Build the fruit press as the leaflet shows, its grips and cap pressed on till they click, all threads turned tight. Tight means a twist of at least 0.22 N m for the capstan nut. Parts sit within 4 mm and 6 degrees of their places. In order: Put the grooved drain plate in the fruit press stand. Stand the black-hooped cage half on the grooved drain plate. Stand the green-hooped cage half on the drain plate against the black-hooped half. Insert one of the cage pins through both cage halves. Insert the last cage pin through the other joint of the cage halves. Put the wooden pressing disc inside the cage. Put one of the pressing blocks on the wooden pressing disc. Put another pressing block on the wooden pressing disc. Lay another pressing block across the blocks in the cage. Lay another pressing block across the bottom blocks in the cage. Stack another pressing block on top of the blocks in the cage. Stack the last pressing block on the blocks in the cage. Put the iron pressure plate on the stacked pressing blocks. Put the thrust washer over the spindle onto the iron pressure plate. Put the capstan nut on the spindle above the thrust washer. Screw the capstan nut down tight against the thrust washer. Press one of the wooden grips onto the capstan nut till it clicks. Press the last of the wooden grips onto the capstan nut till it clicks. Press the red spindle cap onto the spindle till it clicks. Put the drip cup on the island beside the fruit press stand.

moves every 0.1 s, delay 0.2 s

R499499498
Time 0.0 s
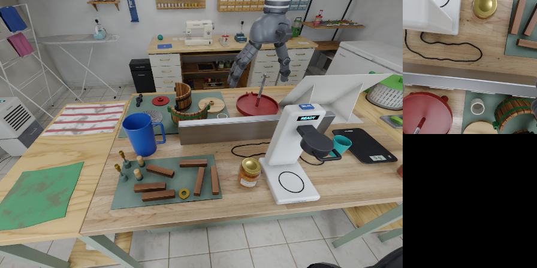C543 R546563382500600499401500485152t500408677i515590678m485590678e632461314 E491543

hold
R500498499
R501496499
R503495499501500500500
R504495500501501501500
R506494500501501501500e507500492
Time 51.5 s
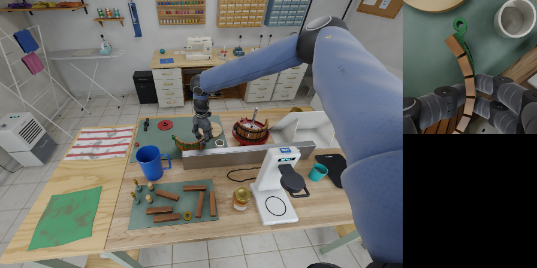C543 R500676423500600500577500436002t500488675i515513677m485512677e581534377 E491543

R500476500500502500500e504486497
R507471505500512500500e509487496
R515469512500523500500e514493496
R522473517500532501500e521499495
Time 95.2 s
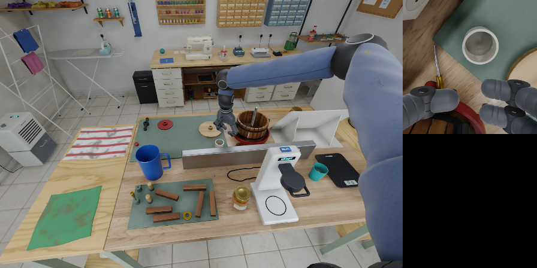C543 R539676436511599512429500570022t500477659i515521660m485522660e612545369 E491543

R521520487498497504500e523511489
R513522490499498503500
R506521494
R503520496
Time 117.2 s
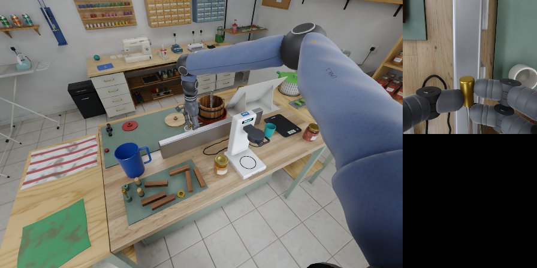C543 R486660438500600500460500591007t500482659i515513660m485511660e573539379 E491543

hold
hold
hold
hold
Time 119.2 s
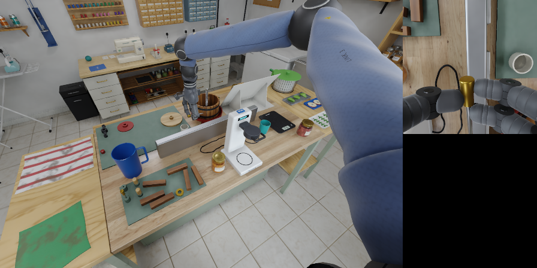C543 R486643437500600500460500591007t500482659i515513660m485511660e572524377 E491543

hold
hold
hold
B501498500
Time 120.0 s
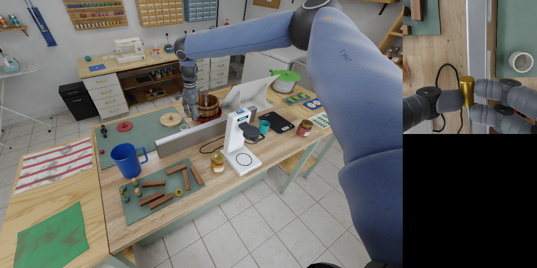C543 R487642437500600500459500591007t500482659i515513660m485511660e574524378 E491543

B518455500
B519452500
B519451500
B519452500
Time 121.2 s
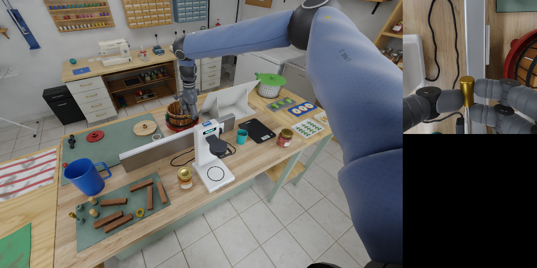C543 R485643436500600500460500591007t500483659i515513660m485511660e570524376 E491543

hold
hold
hold
hold
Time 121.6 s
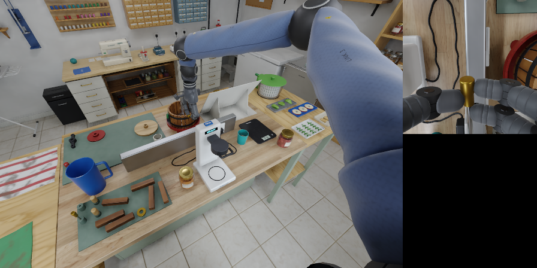C543 R486643436500600500460500591007t500483658i515513660m485511660e572524377 E491543

hold
R499487498
R500476499
R500467499e495474494
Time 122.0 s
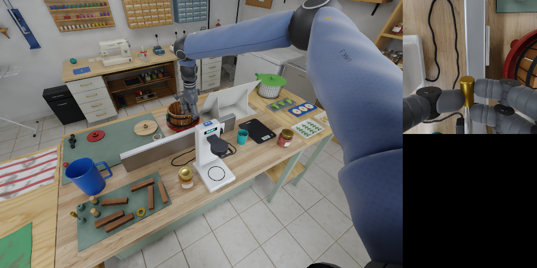C543 R486641436500600500460500591007t500483658i515513660m485511660e572523377 E491543

R500464498e492467492
R499467498e493476494
R499478498e496489497
R499489500e496498500
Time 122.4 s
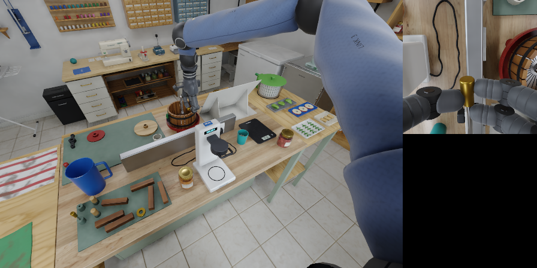C543 R486628436500600500460500591007t500483658i515513660m485511660e571512374 E491543

R499496500
hold
hold
hold
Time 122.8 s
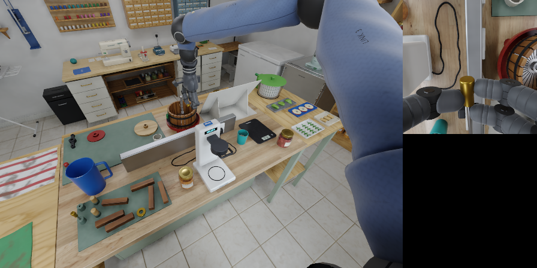C543 R486626436500600500460500591007t500483658i515513660m485511660e571510373 E491543

B499505504
B497513512
R496498498 B494522521
B491531529
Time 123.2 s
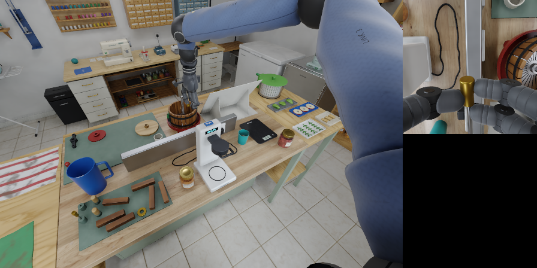C543 R485626436499600500460500591007t500483658i515513660m485511660e569510373 E491543

B489540538
B486547545
B484554552
B483558556
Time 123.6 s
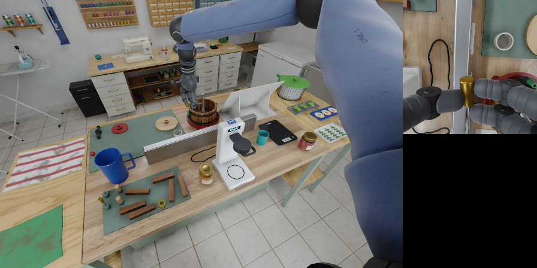C543 R485625436500600500459500591007t500483658i515513660m485511660e569510373 E491543

B481563560
B479566563
B479568565
B480567565
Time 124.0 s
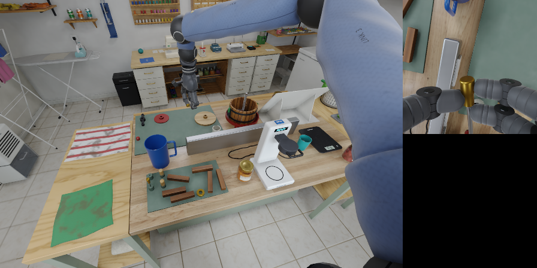C544 R486626436500600500460500591007t500483658i515513660m485511660e570510372 E491543

Rm500498498 B479568565
B480563561
B481561559
B484555552
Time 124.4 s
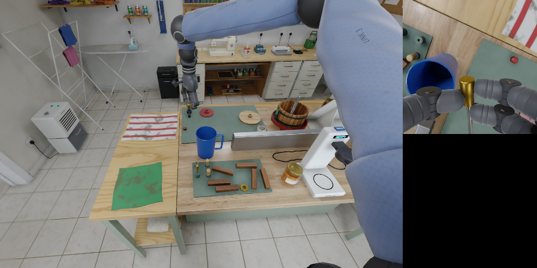C543 R487625436500600500460500591007t500483658i515513660m485511660e579510372 E491543

B486549547
B488542541
B490534533
B493525523
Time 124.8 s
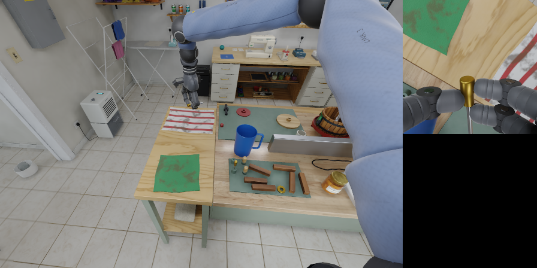C543 R487625436500600500460500591007t500483658i515513660m485511660e573510373 E491543

B496516515
hold
hold
hold
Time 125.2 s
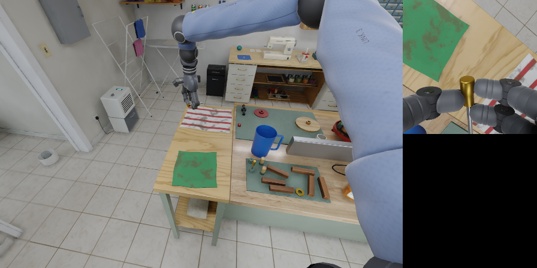C543 R487625437500600500460500591007t500483658i515513660m485511660e573510374 E491543

hold
hold
hold
hold
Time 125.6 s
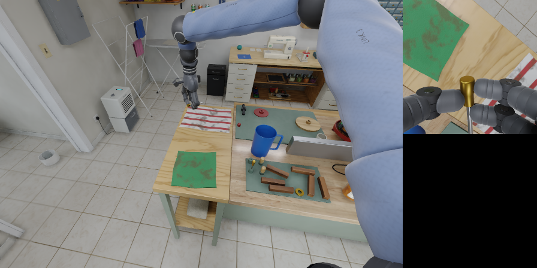C543 R486625436500600500460500591007t500483658i515513660m485511660e571510373 E491543

hold
hold
E498500
E482500
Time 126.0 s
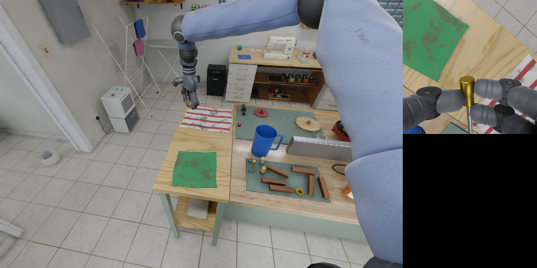C543 R486625436500600500460500591007t500483658i515513660m485511660e571510373 E491543

R498498498 E453500
E419500
E390500
E377500
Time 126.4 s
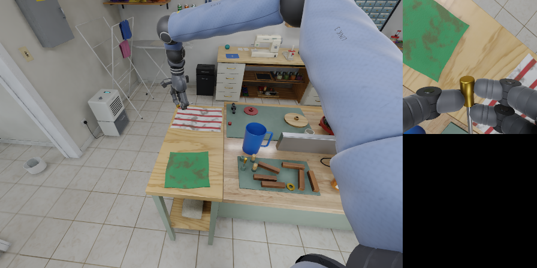C543 R454625432500600500446500584007t500483658i515513660m485511660e548510383 E482543

E380500
E400499
E434499
hold
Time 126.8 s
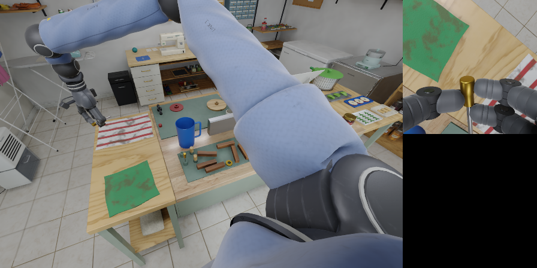C543 R363625385500600500412500548007t500483658i515513660m485511660e469510387 E454543

hold
hold
hold
hold
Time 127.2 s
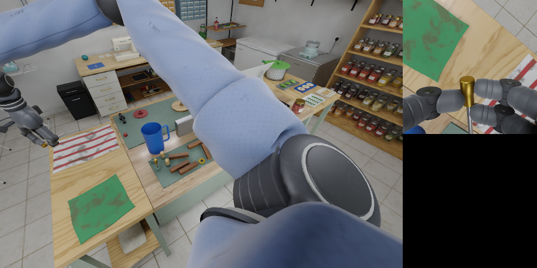C543 R345625368500600500407500537007t500483658i515513660m485511660e450510382 E447543

hold
R509498505500492500500
R519497514500482500500
R529495523500473500500
R536495528500467500500e529487514
R540495532500463499500e533484514
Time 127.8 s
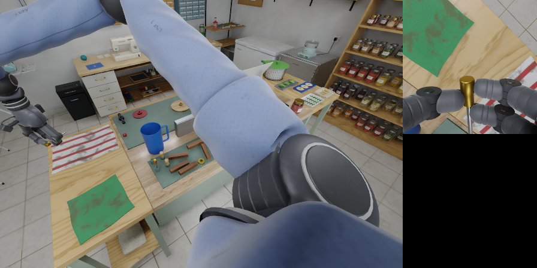C543 R351625373500600500402500520007t500483658i515513660m485511660e458508387 E447543

R541494533500460499500e534485513
R540495532501460499500e534487512
R540496532501461499500e534488511
R541495533500460499500e534487510
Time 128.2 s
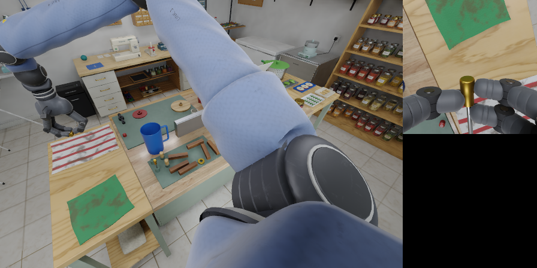C543 R367624386499600499406499466007t500483658i515513660m485511660e473500392 E447543

R541494533500460499500e534488509
R541494533500460499500i500495498m500499500e533489507
R541495533501461499500e531489505
R540495533501461499500e530489504
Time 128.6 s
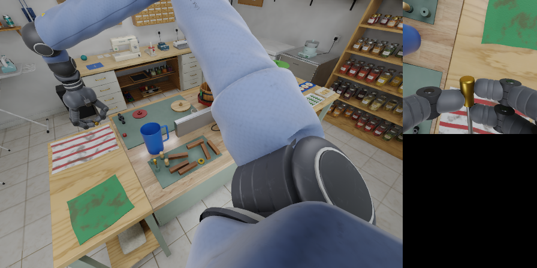C543 R384622401499600499441499419007t500483658i515513660m485511660e489494396 E447543

R540494533501460499500e529490503
R541494532500460499500e528490502
R541495532500461499500
R540495533501461499500e530500506
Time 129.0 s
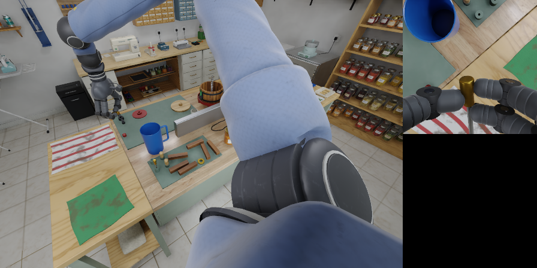C543 R401621416499600499495499400007t500483658i515513660m485511660e503488397 E447543

R539495531501462499500e532510511
R539495531501462499500e533515512
R538495532501463499500e530516511
R536498539504470496500e521523513
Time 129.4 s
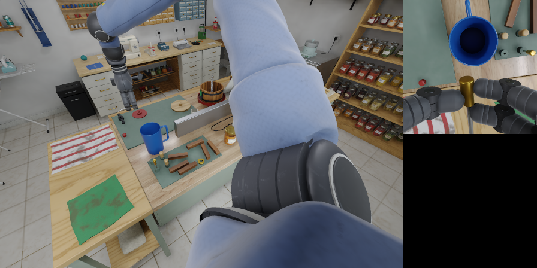C543 R418620430499600499550500413007t500483658i515513660m485511660e518490401 E447543

R533502547508480492500e510533516
R529507552511490489500e496532514
R527510555514496488500e483519507
R525510556516499488500e475507501
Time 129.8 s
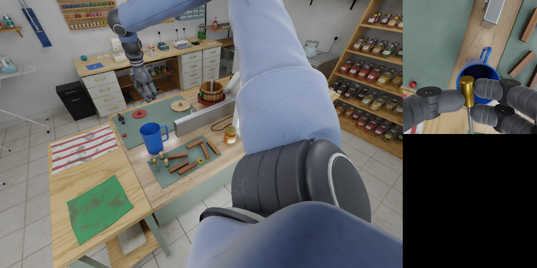C543 R432620449505600506579500438007t500483658i515513660m485511660e525501406 E447543

R524509555516500489500e476515504
R524508552516500489500e478521506
R524509549515501490500
R522508546514500490500e478519504
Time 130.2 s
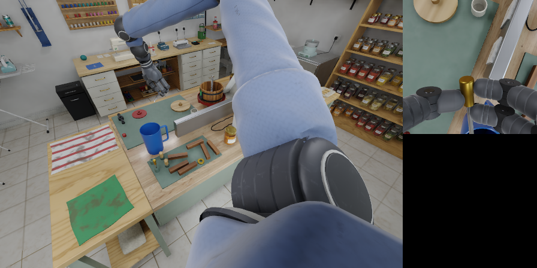C543 R444625474520594526580499440007t500483658i515513660m485511660e518506407 E447543

R522508543514500490500e482525506
R522509540515500490500e488534509
R522509538515500490500e487531507
R523509536514500491500e486529506
